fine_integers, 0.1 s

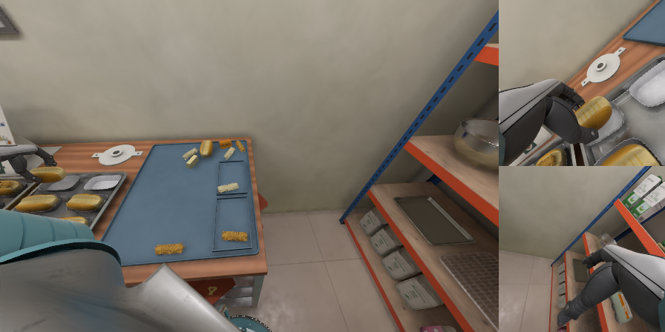R 482 -299 272, 0 0 -100, 100 0 0, 96, tips 15 -12 123, 21 106 124, 4 106 125. L 130 843 86, 0 0 -100, -79 -61 0, 43, tips 15 -13 124, 21 -71 126, 4 -71 125. Base. Head 32 44. Camera 159 43 494, 61 38 -69, 52 -85 0
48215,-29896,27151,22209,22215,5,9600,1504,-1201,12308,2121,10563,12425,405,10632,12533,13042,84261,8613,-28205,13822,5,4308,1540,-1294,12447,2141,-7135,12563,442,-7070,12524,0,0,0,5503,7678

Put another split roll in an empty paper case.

48230,-29898,27139,22210,22215,4,9600,1500,-1198,12309,2123,10560,12426,403,10630,12534,13701,84515,5866,-27694,14825,-6,2833,1575,-1813,12426,2136,-6877,12525,442,-6804,12449,-22,-2,1,5475,7687
